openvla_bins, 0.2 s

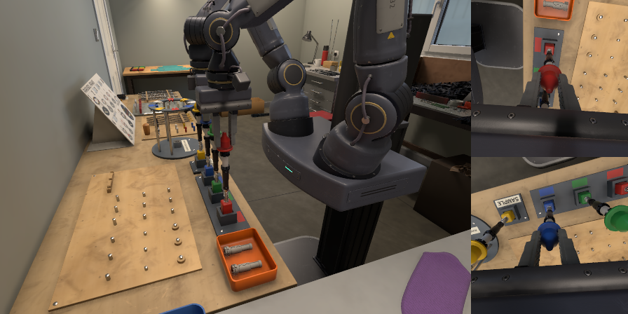R -87 -124 753, 0 89 45, 17 44 -88, 24. L -25 -39 583, 0 89 45, -94 15 -30, 24. Base. Camera 1230, 0 -89 -45

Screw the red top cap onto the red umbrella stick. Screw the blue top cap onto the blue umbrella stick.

128 128 128 128 200 164 42 129 128 129 129 199 163 41 128 128 128
